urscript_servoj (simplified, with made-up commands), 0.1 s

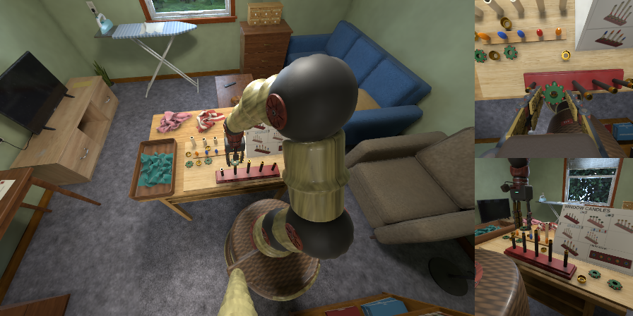R joints 4 -6 34 117 0 35 16, 424 -23 190, 0 0 -100, -34 -94 0, 51. Torso joints 249. Camera 36 160 925, 46 -24 -85, -45 -89 0
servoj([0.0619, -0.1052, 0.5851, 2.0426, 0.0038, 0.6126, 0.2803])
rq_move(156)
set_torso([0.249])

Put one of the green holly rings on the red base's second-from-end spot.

servoj([0.0544, -0.1069, 0.5986, 2.0566, 0.0072, 0.5893, 0.2848])
rq_move(175)
